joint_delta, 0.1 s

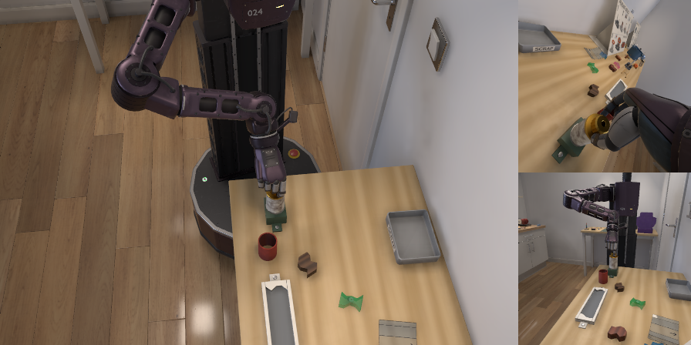R joints 80 42 -109 119 32 -73 98, 472 -103 121, -1 1 -100, 100 -8 -1, 19, tips 11 17 105, 15 60 105, 5 37 58, -8 34 51, -18 33 46. Torso joints 733. Base. Camera 1114 -356 1146, -55 18 -81, 33 94 -1

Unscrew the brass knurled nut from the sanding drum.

R605377382465627398803499t500500500i500499500m500500502r500500502l500499500 T495 B500500500
